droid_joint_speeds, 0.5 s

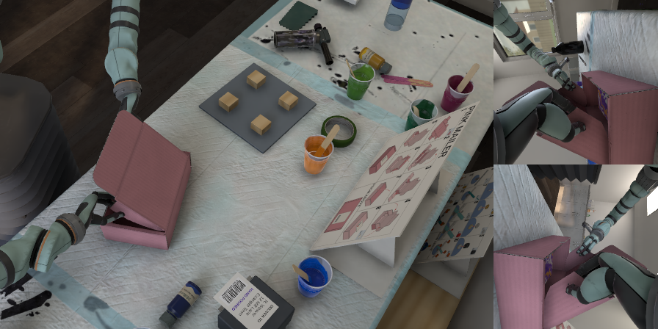R joints 58 78 -88 121 64 14 -60, 425 -150 116, 71 34 -62, -25 94 23, 0, tips 12 36 103, 18 45 105, 3 45 104. L joints 59 60 -84 122 -21 -17 40, 426 43 116, 71 -35 -61, 26 94 -23, 0, tips 11 -33 103, 17 -43 105, 2 -42 103. Torso joints 247. Base. Camera 740 -642 1089, -6 57 -82, 98 17 5

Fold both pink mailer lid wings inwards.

[-0.08, -0.03, 0.01, -0.03, -0.07, 0.06, -0.10, 1.00, -0.001, -0.003, 0.001, 0.000, 0.000, 0.000, 0.000, 0.000, 0.000, -0.10, -0.02, 0.04, -0.03, -0.13, 0.05, -0.05, 1.00, 0.000, 0.000, 0.000, 0.000, 0.000, 0.000, 0.002, 0.000, 0.002, -0.002, 0.000, 0.000, 0.000]
